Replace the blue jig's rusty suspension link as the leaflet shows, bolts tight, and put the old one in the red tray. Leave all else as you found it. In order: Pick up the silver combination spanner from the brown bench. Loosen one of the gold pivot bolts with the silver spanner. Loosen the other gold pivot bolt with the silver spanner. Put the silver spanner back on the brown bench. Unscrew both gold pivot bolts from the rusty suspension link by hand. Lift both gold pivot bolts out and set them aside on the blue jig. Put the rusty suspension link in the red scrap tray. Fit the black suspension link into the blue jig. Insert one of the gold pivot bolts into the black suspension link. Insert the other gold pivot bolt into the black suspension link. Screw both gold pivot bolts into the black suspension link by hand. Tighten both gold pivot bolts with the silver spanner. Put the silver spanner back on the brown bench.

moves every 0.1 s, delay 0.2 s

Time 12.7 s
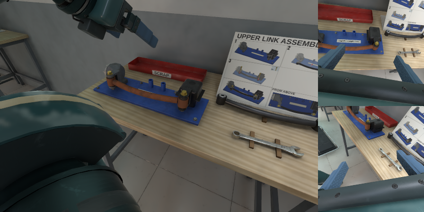C538 R579550277461542582577467554110e603589190 L485527348548562562580499439110e394526298 E549539

hold
R500498500 L500498500
R500492500e500492500 L500492500e500492500
R500484500e500483500 L500484500e500483500
R500477500e501478501 L500477500e500478501
R500475500e502476502 L500475500e501478502
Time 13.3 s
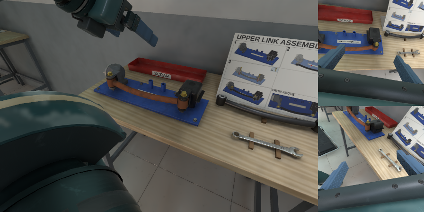C538 R579549276461542582577467554110e603590191 L485526348548562562580499439110e394527298 E549539

R500477500e501477501 L500477500e501478501
R500479500e500479500 L500479500e500479500
R500479500e500479500 L500479500e500479500
R500480500e500480500 L500480500e500480500
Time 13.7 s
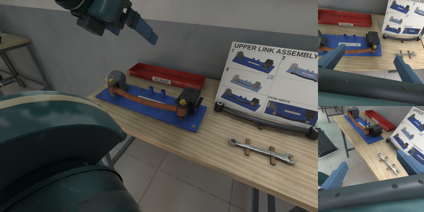C538 R579548277461543581577467554110e604589191 L485525348548562562580499439110e394526299 E549539

R500481500e500481500 L500481500e500481500
R500485500e498484498 L500485500e499482498
R500492500e496490496 L500492500e498488497
hold
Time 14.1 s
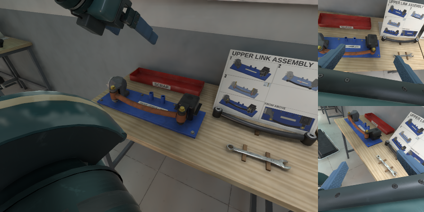C538 R579548277461543581577467554110e604589191 L485525348548562562580499439110e394526299 E549539

hold
hold
hold
hold
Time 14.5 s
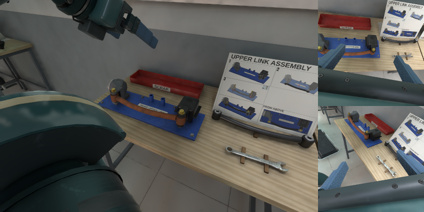C538 R579550277461542582577467554110e603590190 L485527348548562562580499439110e394526298 E549539

B500501501
B500504502
B501507503
B501510505
B501513508
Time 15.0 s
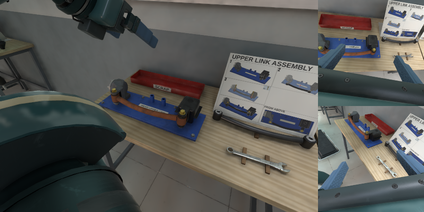C538 R579550277461542582577467554110e603589190 L485527348548562562580499439110e394526298 E549539

B501517509
B502520510
B502523512
B502525514
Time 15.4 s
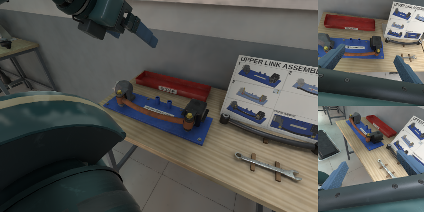C538 R579550277461542582577467554110e603589189 L485527348548562562580499439110e395526298 E549539

B502527515
B502529516
B502532517
B503534518
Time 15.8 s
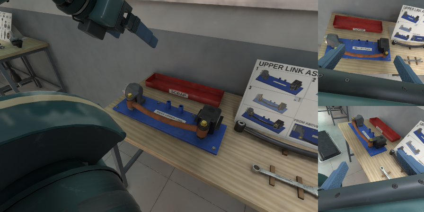C538 R579550277461542582577467554110e604589188 L485527348548562562580499439110e395526297 E549539

B503535518
B503536519
B503537520
B502538520
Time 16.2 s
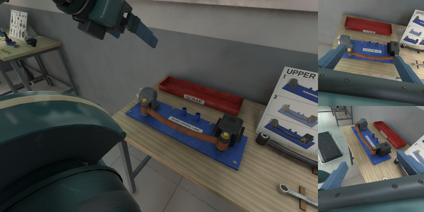C538 R579550277461542582577467554110e604589188 L485527348548562562580499439110e395526297 E549539

B502538520
B503538521
B503538521
B503538520
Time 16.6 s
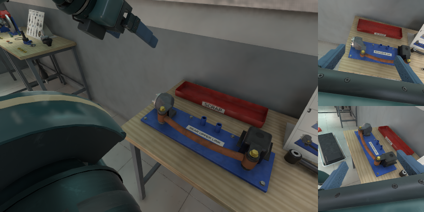C538 R579550277461542582577467554110e604589188 L485527348548562562580499439110e396526297 E549539

B503537520
B503536519
B502535518
B502533518
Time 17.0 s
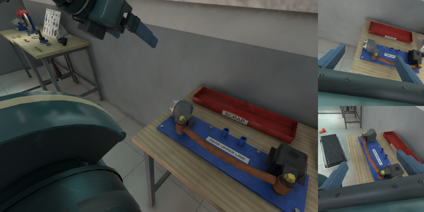C538 R579550277461543582577467554110e604589188 L485527348548562562580499439110e396526297 E549539

B502531517
B502529516
B502527514
B502525513
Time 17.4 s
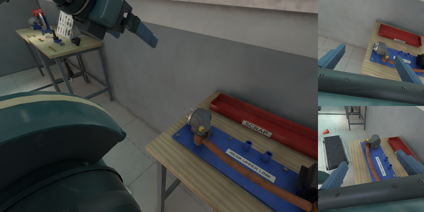C538 R579550277461543582577467554110e604589188 L485527348548562562580499439110e395526297 E549539

B502522512
B502519510
B502516509
B501513507
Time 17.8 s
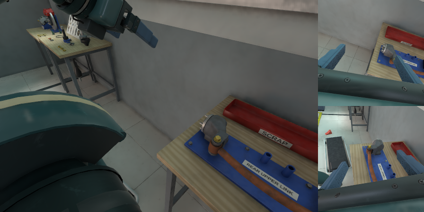C538 R579550277461543582577467554110e603589189 L485527348548562562580499439110e395526297 E549539

B501509505
B500506503
hold
hold
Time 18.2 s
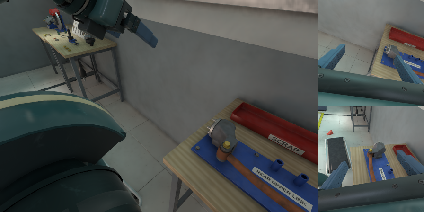C538 R579550277461543582577467554110e603589190 L485527348548562562580499439110e394526298 E549539

hold
hold
hold
hold
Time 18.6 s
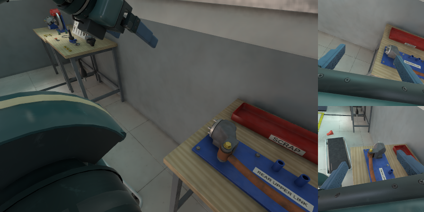C538 R579550277461542582577467554110e603589190 L485527348548562562580499439110e394526298 E549539

E491500
E469500
E437500
E404501
E378501
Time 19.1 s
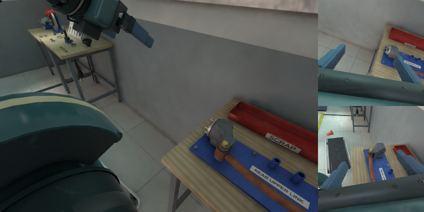C538 R577550280457542580575467558110e604589195 L480527347545562564582499443110e391526293 E547539

E363501
E361501
E373501
E397501
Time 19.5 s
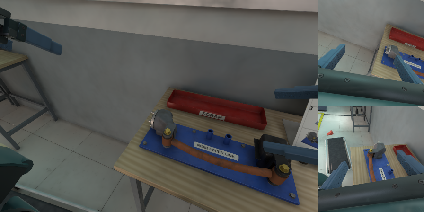C539 R545550309425542551540467585110e609589246 L429527324511562578599499487110e374526236 E520539

E430500
hold
hold
hold
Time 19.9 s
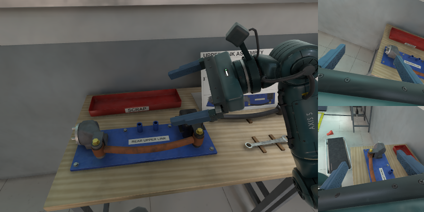C539 R502550321410542510495467594110e588589295 L392527280473562574594499535110e385526176 E492539

hold
hold
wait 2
R505500503499505498460 L504503508500503495460
R511500506498511497460 L508507518500507490460
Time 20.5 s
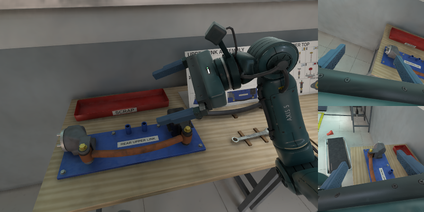C539 R497550320410542505490467594110e585589300 L390527274469562572592499540110e389526170 E489539

R517500510497518495460 L513511530500511484460
R522501513496523492460 L518515539500514479500
R526500515495526491460 L522521545497516476500
R529500515495527491460e513479507 L525527547494516477500
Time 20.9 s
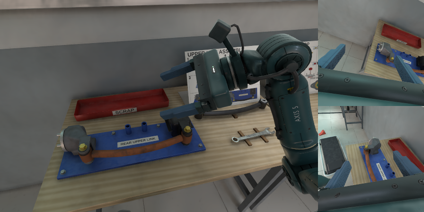C539 R502550323414547518504470595090e589587300 L393529281486565575594486531110e383527176 E489539

R530500515495528491468e512476508 L526533546491513481460
R530500514495528491500e520465507 L526537543487510485460
R530500513495528491500e526454505 L525541539484507490460
R531500512494528491500e522451504 L524545536482505494460
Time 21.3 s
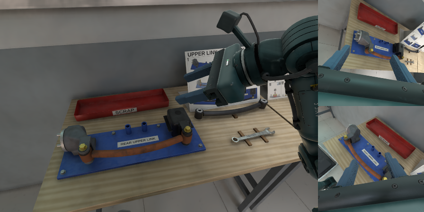C539 R514550330435560546538474589056e595577302 L403541301525569568589456512087e370533199 E489539

R532500511494528491500e516454503 L524547533480505498463
R532500511495528492500e510458502 L524546531479505500500
R532501511495528492500e504464503 L522542528481504501500
R532502511495529492500e502467503 L519537524483503501500
